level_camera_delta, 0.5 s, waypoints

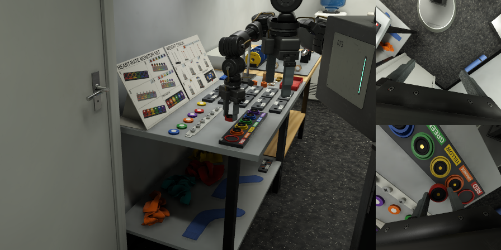R 185 579 1483, 0 100 1, 59 1 -81, 44. L 224 271 911, 0 100 0, 11 0 -99, 110. Base. Camera 656, 1 39 92, 100 -2 0

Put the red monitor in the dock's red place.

R498510405499500500490 L500500500 B500500500
